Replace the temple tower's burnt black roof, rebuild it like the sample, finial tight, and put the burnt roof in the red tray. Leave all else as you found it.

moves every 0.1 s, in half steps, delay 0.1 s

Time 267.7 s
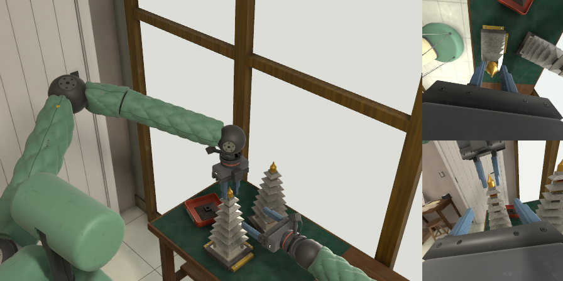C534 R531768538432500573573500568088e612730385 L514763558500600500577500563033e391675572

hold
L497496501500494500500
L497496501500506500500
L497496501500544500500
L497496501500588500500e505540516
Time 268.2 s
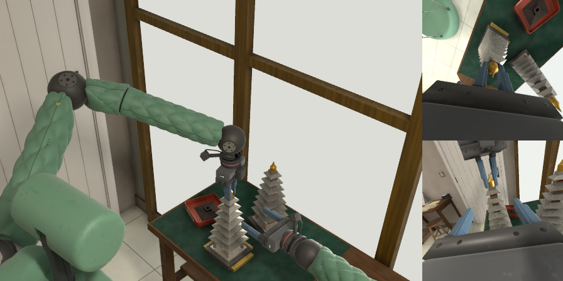C534 R531768538432500573573500568088e612730385 L514763558500600500551500586021e392672570

L497496501500614500500
L497496501500622500500e504546518
L497496501501624498500
L497496501500622500500e506542514
L498498499500620500500
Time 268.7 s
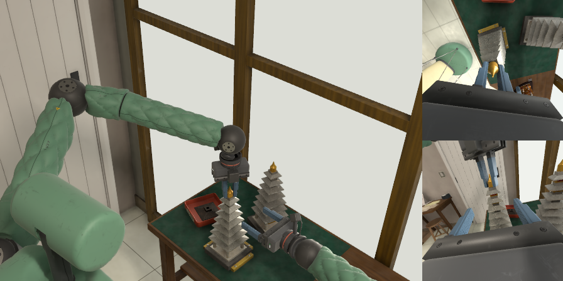C534 R531768538432500573573500568088e612730385 L513763558500600500600500501021e390682574

L500498500500618500500e510540512
L500498500500618500500
L500498500500620500500e509534509
L498498499501616498500
L499498497501616498500e510532507
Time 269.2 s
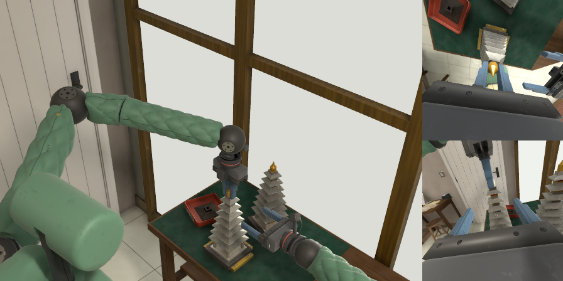C534 R531768538432500573573500568088e612730385 L513763558499600500560500420021e389688576

L501498498500618500500
L501498498500620500500e510532507
L500498500498618499500
L500498500498620499500e510536507
L500498500500620500500
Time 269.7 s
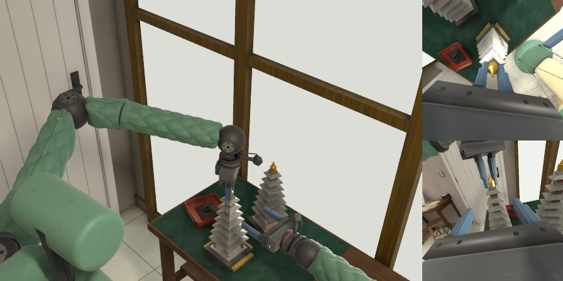C534 R531768538432500573573500568088e612730385 L513763558499600500465500406021e389694578

L499496497501618498500e509528505
L498498499501618498500
L497498501500620500500e509528505
L497498501500620500500
L499498502500618500500e510522503
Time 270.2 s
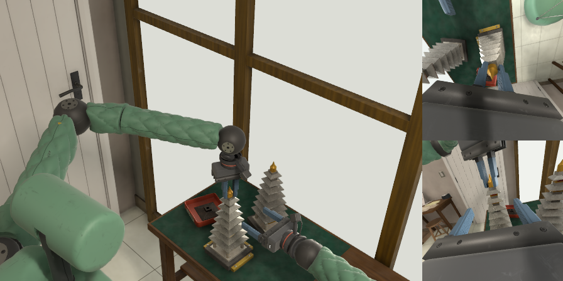C534 R531768538432500573573500568088e612730385 L513763558499600500402500482021e389700579

L500498500498618499500
L500498500499620497500e510526503
L498498499501620498500
L499498497501614498524e510524503
L499498497500582500500
